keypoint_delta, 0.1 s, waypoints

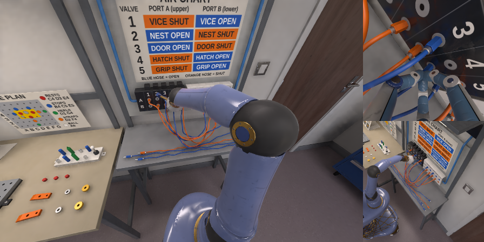R -48 407 609, -14 66 74, 80 -37 48, 0, tips 0 -7 147, 4 3 145, -9 4 147. Base. Head -10 41. Camera 617, 0 65 76, 100 0 0

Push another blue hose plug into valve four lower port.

R500503501496500498503497502t500510494i511501505m516492490 B500500500 E499500
